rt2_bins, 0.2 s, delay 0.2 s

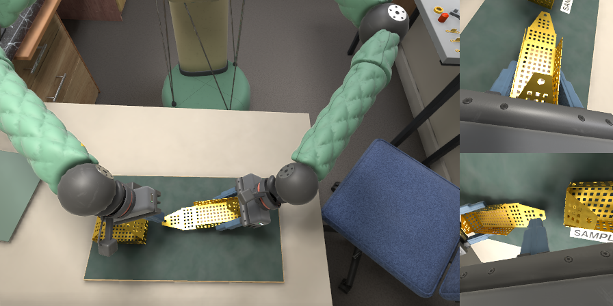R 949 -178 70, 1 39 -92, -1 -92 -39, 0. L 949 -36 39, 0 -77 -64, -100 0 0, 58. Camera 1158 -60 723, -47 9 -88, 14 99 3

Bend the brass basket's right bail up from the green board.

0 128 128 128 128 128 128 255 128 128 128 128 128 128 124
